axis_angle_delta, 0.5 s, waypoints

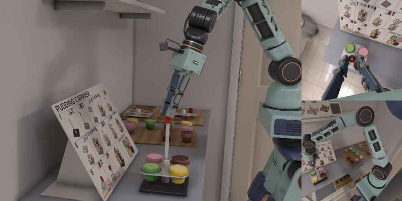R 446 400 242, 30 18 -94, 52 -85 0, 23. Base. Camera 368 1407 474, 13 -97 -20, -99 -14 3

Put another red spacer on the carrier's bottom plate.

position: 0.1 0.1 -8.6; rotation: 0.87 0.43 -0.24 0.3; gripper: 1.3
